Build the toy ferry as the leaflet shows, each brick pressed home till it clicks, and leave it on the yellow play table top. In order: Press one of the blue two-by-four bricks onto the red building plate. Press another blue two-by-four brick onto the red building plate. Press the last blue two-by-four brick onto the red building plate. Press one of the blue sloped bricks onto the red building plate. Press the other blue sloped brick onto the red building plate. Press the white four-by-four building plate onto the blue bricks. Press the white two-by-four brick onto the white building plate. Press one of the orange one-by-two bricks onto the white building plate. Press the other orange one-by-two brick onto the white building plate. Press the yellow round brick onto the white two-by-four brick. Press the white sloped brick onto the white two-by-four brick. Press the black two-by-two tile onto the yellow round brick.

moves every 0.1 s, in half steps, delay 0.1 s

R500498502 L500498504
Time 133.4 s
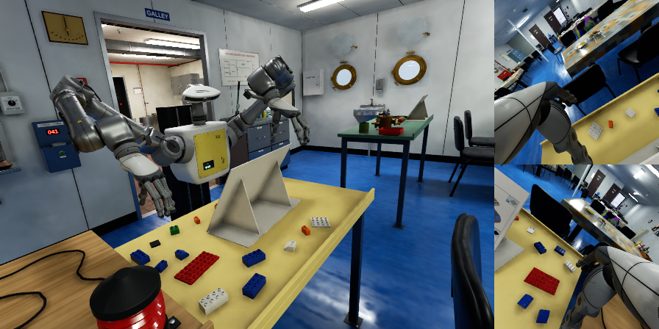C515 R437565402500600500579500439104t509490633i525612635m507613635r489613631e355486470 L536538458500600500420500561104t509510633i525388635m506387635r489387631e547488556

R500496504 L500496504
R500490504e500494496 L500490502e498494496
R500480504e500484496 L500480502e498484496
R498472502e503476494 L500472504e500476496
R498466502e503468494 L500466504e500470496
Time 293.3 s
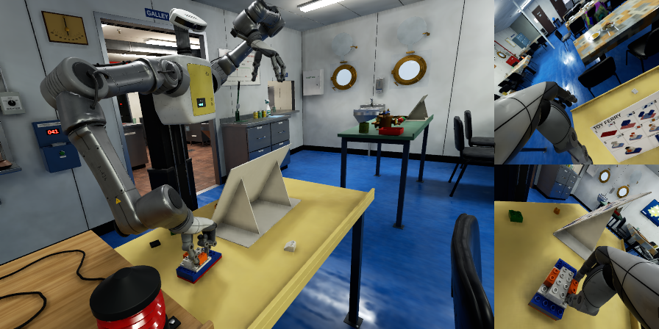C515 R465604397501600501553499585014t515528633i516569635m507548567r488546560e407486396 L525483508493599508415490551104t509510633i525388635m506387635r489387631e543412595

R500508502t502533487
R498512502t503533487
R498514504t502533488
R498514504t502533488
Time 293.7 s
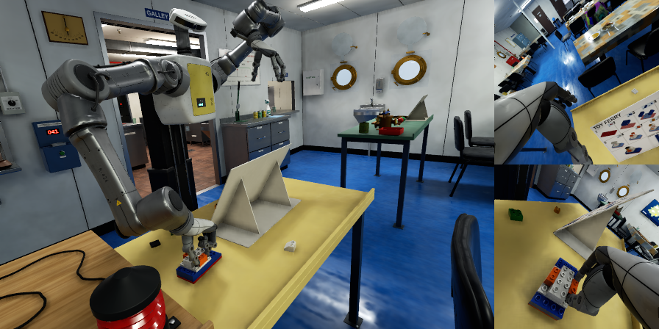C515 R465605397501600501553499585014t515528633i516569635m507548567r488546560e407488396 L525483508493599508415490551104t509510633i525388635m506387635r489387631e543412595

R498516502t502533488
Rt503533488
R498512502t503533488
R498506502t503533488
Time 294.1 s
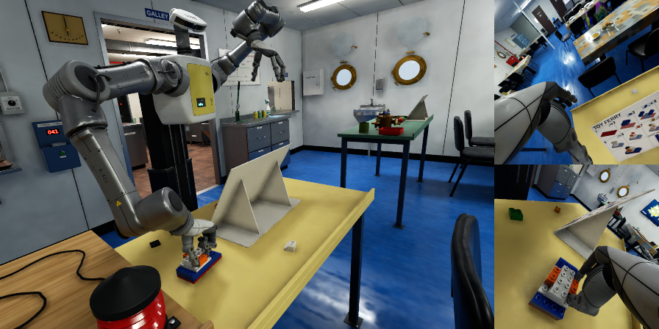C515 R465605397501600501553499585014t515528633i516569635m507548567r488546560e407488396 L525483509493599507415490551104t509510633i525388635m506387635r489387631e543412595

R498498502t503533488
R498496504t503533488
Rt503533488
R500498504t503533488
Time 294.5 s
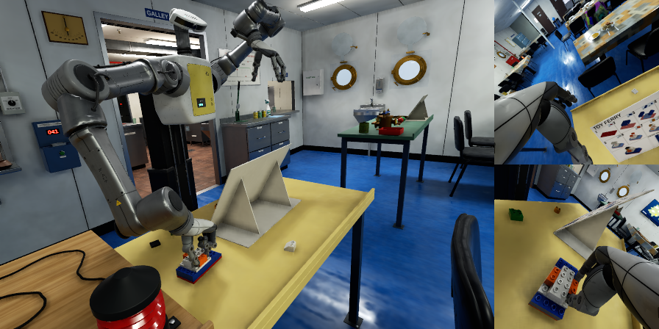C515 R465605397501600501553499585014t515528633i516569635m507548567r488546560e407487396 L525483508493599508415490551104t509510633i525388635m506387635r489387631e543412595

Rt503533488
Rt503533488
Rt503533488
Rt502526492i504475491
R498498500t500509498i501491498
Rt500499500i500501500
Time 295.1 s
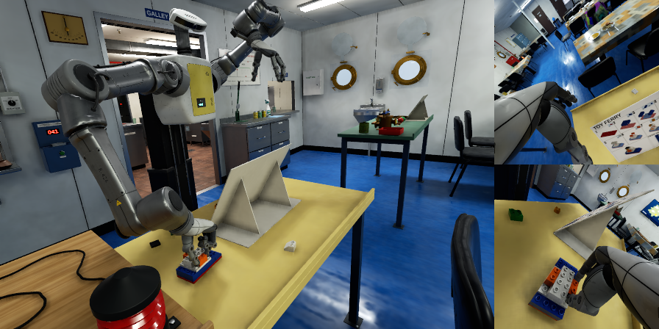C515 R465605397501600501553499585015t515528633i516569635m507548567r488546560e407487396 L525483508493599508415490551104t509510633i525388635m506387635r489387631e543412595

R500498502
hold
Rt500500499i500501500
Rt500498500i500502500
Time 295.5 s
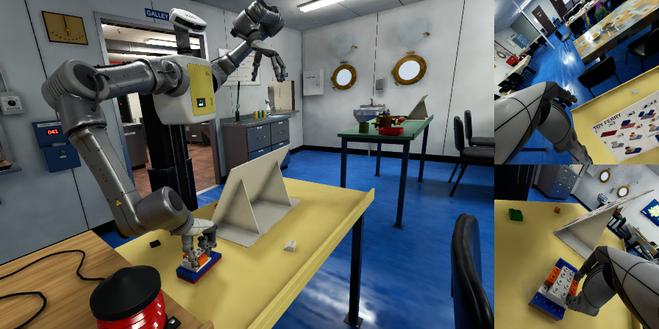C515 R465605397501600501553499585018t514525634i516571635m507548567r488546560e407487396 L525483508493599508415490551104t509510633i525388635m506387635r489387631e543412595

Rt499495500i500507500m500499504r500499503
Rt499492500i500510500m500499506r500499506
Rt499495500m500500508r500499507
Rm500500507r501499506
R498498502m500500506r501499505
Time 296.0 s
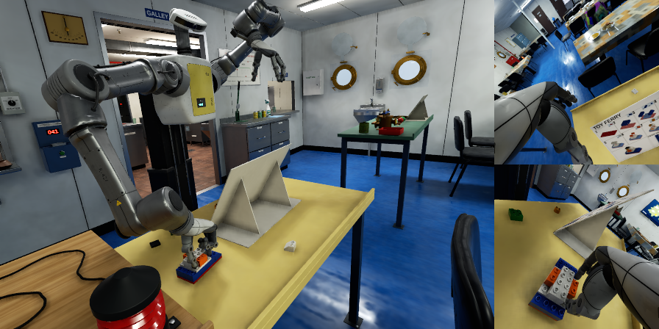C515 R465605397501600501553499585029t513519633i516581635m507547573r488545565e407487396 L525483508493599508415490551104t509510633i525388635m506387635r489387631e543412595

Rm500499504r501499504
hold
hold
R500484502
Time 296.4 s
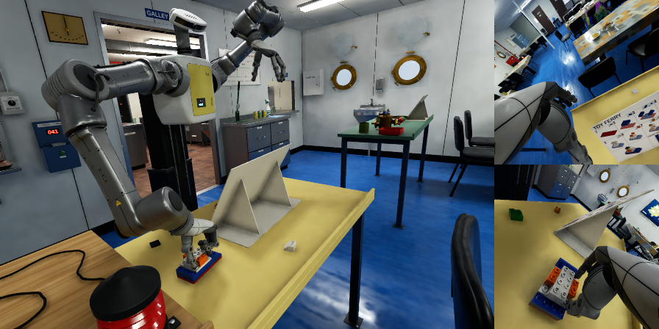C515 R465605397501600501553499585030t513518633i516582635m507547579r490544571e407487396 L525483508493599508415490551104t509510633i525388635m506387635r489387631e543412595

R498470504m500500501
R493452509
R486442521500498500500
R468448549500496500500
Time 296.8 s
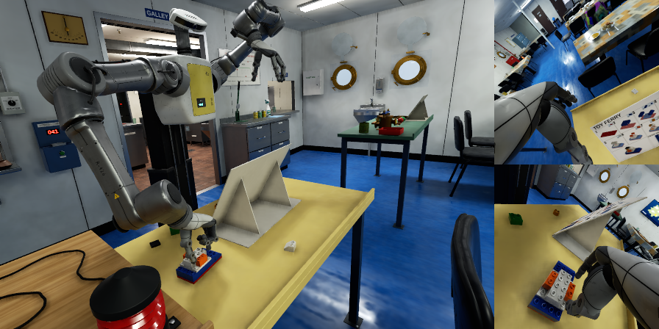C515 R464599398501600501553499585029t513518633i516582635m507547580r490544571e406482396 L525483508493599508415490551104t509510633i525388635m506387635r489387631e543412595

R451462575500494500500
R441480594502492498500
R440492604502490498500
R449500609502488500500
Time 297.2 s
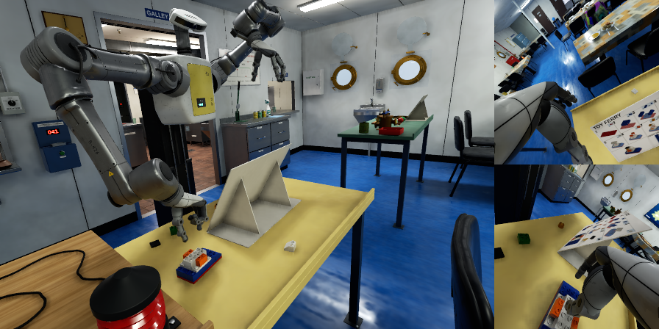C515 R456591412501600501549499587029t513518633i516582635m507547580r490544571e400470397 L525483508493599508415490551104t509510633i525388635m506387635r489387631e543412595

R461502612502488500500
R481504619502488500500e506512497
R496506620502488500500
R515508618502488500500
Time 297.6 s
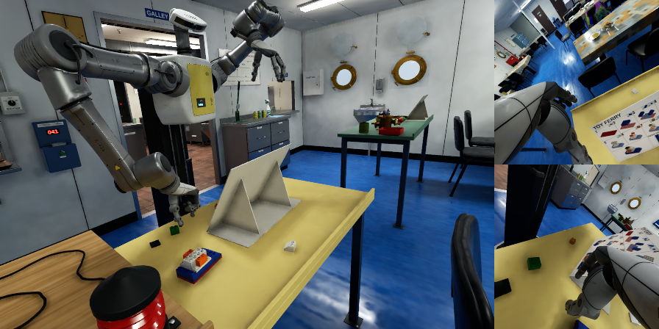C515 R447592436501600501542499591029t513518633i516582635m507547580r490544571e398469398 L525483508493599508415490551104t509510633i525388635m506387635r489387631e543412595

R525510618502488500500
R533510616502488500500
R535510617502488500500
R535510617502490500500
